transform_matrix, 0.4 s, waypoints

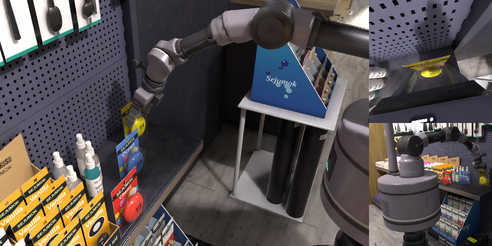R 770 59 104, 43 -1 -90, -1 -100 1, 86. Camera 192 845 749, 37 -73 -57, -89 -46 0
matrix: 0.903 -0.007 0.430 0.770 -0.003 -1.000 -0.010 0.059 0.430 0.008 -0.903 0.104; gripper: 0.086

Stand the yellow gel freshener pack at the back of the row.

matrix: 0.896 -0.004 0.443 0.785 -0.001 -1.000 -0.007 0.071 0.443 0.006 -0.896 0.100; gripper: 0.080
